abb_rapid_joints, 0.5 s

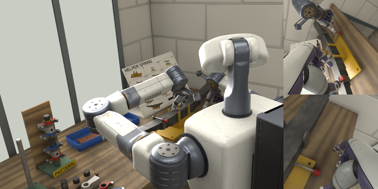R joints 44 48 -27 91 31 -98 93, 624 -432 876, 25 25 -94, 28 -94 -17, 71, tips 15 -11 123, 15 105 124, 7 44 74, -10 40 66, -21 39 59. L joints 95 10 -80 104 61 -73 16, 500 -132 1017, 44 13 -89, -29 96 0, 22, tips 15 -21 125, 15 -73 126, 7 -44 74, -10 -40 66, -22 -39 59. Torso joints 609. Base. Camera -501 608 1598, 80 -46 -38, -52 -85 -9
T_ROB_R: MoveAbsJ [44.4,48.1,-26.9,91.4,30.6,-97.6,93.3], vmax, fine, tool0;
T_ROB_R: g_MoveTo 70.6;
T_ROB_R: Set_thumb [15.4,-11.4,123.2];
T_ROB_R: Set_index [15.3,104.9,124.0];
T_ROB_R: Set_middle [6.5,43.6,73.7];
T_ROB_R: Set_ring [-9.7,39.9,66.2];
T_ROB_R: Set_little [-21.2,39.0,59.3];
T_ROB_L: MoveAbsJ [95.0,9.6,-80.0,104.2,60.6,-72.7,16.2], vmax, fine, tool0;
T_ROB_L: g_MoveTo 22.0;
T_ROB_L: Set_thumb [14.9,-21.2,124.6];
T_ROB_L: Set_index [15.3,-72.8,125.6];
T_ROB_L: Set_middle [6.6,-43.7,74.2];
T_ROB_L: Set_ring [-9.9,-40.2,65.9];
T_ROB_L: Set_little [-21.7,-39.4,59.1];
Set_torso [608.7];
Set_base [0.0,0.0,0.0];

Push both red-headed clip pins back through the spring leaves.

T_ROB_R: g_MoveTo 37.7;
T_ROB_R: Set_thumb [15.5,13.5,124.3];
T_ROB_R: Set_index [15.4,82.4,125.4];
T_ROB_R: Set_middle [6.6,43.2,73.3];
T_ROB_R: Set_ring [-9.7,40.2,65.5];
T_ROB_R: Set_little [-21.0,39.1,59.3];
T_ROB_L: g_MoveTo 21.6;
T_ROB_L: Set_thumb [14.8,-20.8,124.5];
T_ROB_L: Set_index [15.2,-72.6,125.6];
T_ROB_L: Set_middle [6.6,-43.8,74.3];
T_ROB_L: Set_ring [-9.9,-40.2,66.1];
T_ROB_L: Set_little [-21.5,-39.4,59.1];
